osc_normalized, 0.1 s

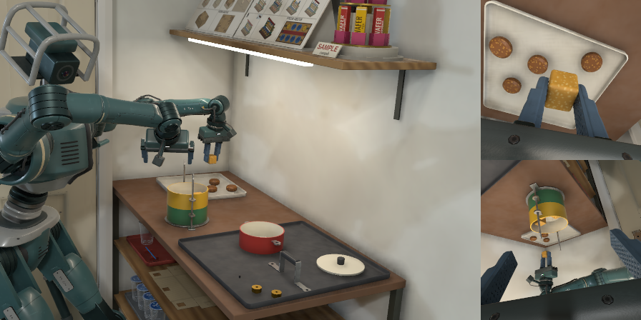R 399 -10 290, -22 68 -70, -95 -30 0, 110. L 375 533 158, -14 14 -98, -71 -71 0, 30. Base. Camera 941 -1549 725, -21 94 -26, 97 23 5

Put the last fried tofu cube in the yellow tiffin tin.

[0.000, 0.000, 0.000, 0.000, 0.000, 0.000, -1.00, 0.000, -0.113, 0.054, 0.000, 0.000, 0.000, 0.48, 0.000, 0.000, 0.000]
